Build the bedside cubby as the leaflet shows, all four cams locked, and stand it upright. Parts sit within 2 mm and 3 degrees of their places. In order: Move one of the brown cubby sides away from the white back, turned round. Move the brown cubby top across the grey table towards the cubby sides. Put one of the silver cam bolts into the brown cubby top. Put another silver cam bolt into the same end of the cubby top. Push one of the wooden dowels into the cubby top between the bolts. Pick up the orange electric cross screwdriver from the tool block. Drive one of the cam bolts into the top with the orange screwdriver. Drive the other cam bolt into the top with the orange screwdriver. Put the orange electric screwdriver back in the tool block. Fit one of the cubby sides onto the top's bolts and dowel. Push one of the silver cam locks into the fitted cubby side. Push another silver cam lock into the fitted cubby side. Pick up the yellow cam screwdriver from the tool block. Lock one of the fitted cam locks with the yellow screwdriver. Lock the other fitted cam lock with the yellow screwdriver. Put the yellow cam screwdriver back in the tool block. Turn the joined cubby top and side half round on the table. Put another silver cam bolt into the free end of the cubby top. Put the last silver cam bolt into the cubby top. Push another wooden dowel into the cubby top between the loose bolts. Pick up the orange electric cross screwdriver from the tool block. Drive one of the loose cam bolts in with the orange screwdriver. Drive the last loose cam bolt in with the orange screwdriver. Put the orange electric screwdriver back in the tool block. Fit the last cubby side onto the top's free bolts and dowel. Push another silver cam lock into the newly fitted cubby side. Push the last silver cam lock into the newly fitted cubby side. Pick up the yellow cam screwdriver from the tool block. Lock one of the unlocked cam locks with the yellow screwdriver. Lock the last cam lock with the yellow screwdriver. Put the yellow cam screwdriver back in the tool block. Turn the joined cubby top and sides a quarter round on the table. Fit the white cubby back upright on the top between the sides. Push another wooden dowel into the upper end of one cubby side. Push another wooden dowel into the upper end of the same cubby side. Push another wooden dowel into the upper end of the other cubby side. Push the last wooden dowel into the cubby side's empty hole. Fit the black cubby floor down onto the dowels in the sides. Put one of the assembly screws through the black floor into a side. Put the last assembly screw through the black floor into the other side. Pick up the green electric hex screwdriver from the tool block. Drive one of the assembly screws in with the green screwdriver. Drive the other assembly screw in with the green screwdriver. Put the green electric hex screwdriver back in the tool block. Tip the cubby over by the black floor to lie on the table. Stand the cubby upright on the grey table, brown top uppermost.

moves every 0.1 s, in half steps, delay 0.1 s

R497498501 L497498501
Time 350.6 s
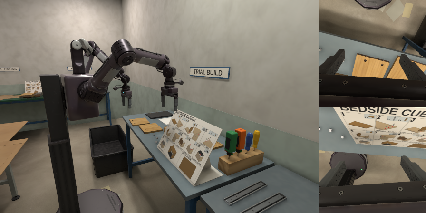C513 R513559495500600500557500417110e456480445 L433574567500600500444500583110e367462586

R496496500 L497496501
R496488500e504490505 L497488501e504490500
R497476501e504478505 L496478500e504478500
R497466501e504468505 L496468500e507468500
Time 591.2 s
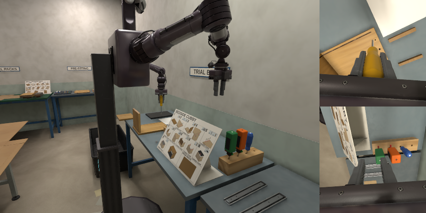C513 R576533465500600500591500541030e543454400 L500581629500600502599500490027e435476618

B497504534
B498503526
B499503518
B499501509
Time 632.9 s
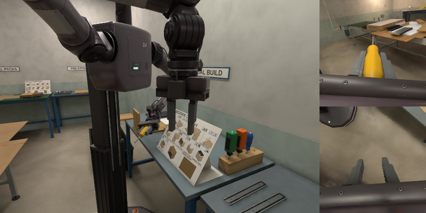C513 R503533337500600500585500448036e431453329 L476576435472503404406521528027e540521532

B507490426
B506491431
B506492437
B506493444
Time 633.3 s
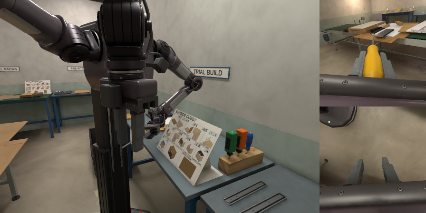C513 R479533324500600500574500432036e410453329 L471576425454503411413521545027e551521511

B505493451
B504494460
B503496470
B502498480
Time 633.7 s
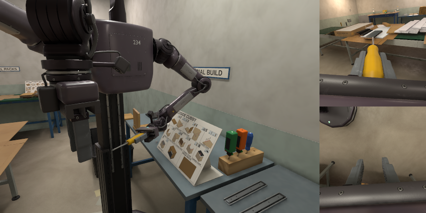C513 R460533317500600500563500423036e391453333 L466576418442503418421521557027e559521491

B501499491
hold
hold
hold
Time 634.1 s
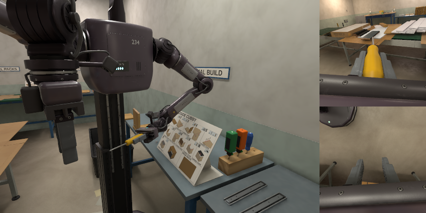C513 R457533317500600500561500421036e386453334 L466576418440503420422521559027e560521486

hold
hold
R499502502 L499502502
R499512502e503512500 L499512502e500512500
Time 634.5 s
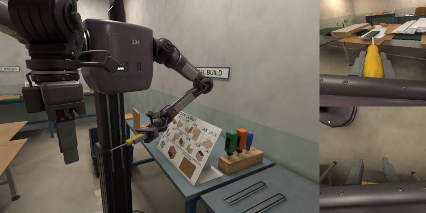C513 R457533316500600500561500421036e387453334 L466577417440503420422521559027e560521486

R499528504e503530500 L500528503e500530500
R499540504e503542500 L500540503e501540498
R499542502e503542500 L499544502e501542498
R499536502e503540500 L499538502e500540500
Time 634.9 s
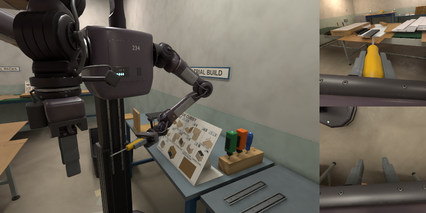C513 R457540317500600500561500421036e387459334 L466584417440503420422521559027e560526486

R499524502e503530500 L498526503e502528501
hold
hold
hold
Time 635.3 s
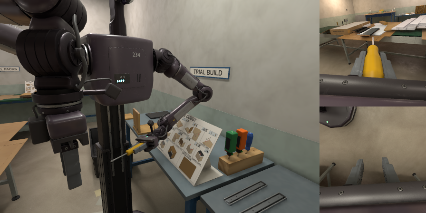C513 R457545316500600500561500421036e386465334 L466588417440503420422521559027e560533486

hold
hold
E504499
E524496
E555492
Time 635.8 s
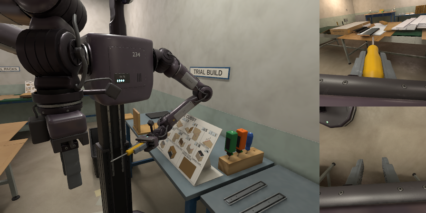C513 R457545316500600500561500421036e386465334 L466588417440503420422521559027e560533486

E582488
E594486
E583488
E554492
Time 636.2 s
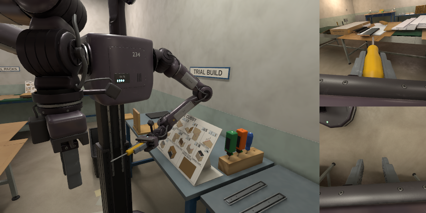C513 R457545316500600500561500421036e386465334 L466588418440503420422521559027e560533486

hold
hold
hold
hold
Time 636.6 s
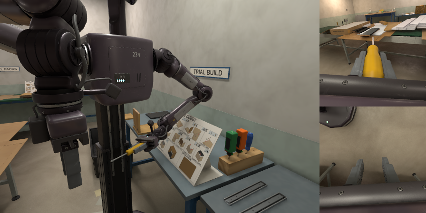C513 R457545316500600500561500421036e386465334 L466588418440503420422521559027e560533486

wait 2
L518484505501498502500e510480520
L537466506504496503500e519456542
L556450510504494504500e521430561
L572436514505492506500e517410574
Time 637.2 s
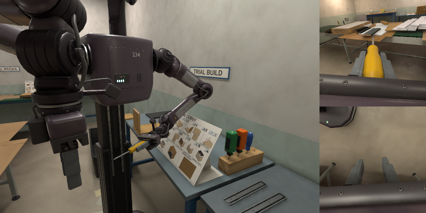C513 R457545316500600500561500421036e386465334 L470585418441504419421519558027e562528490

L579430515505492506500e508396583
L579430515505492506500
L579430515505492506500
L578430513504490507500
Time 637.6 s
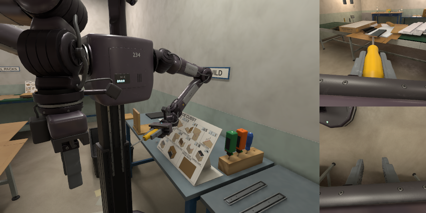C513 R457545317500600500561500421036e386465334 L487570421446506416417513554027e564505508

L578432513504490507500
L578432513505492506500
L578430513505492506500
L579430515505490506500
